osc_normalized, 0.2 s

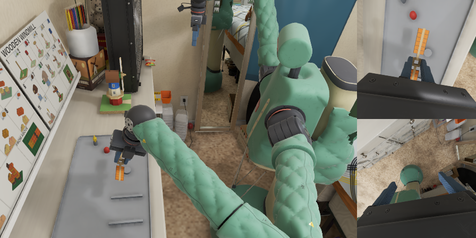R 493 -226 1239, 0 0 -100, 0 -100 0, 110. L 653 471 1071, 38 -10 -92, -90 -25 -35, 21. Base. Camera 403 1045 1714, 9 -79 -61, -99 -15 5

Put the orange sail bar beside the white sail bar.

[0.000, 0.000, 0.000, 0.000, 0.000, 0.000, -1.00, 0.049, -0.281, 0.043, 0.043, -0.182, 0.003, 0.77, 0.000, 0.000, 0.000]
